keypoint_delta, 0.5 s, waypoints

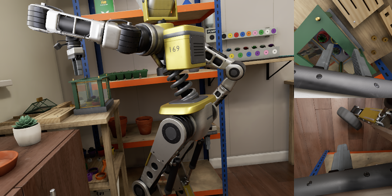R 302 505 1084, 0 99 -14, -98 -3 -20, 0. L -351 6 1013, 0 100 0, -60 0 80, 43. Base. Camera 1033, -2 17 99, 99 10 0

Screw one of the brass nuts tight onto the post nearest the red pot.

R500500500504500501496500499 L446510572480499471514500531 B500500500
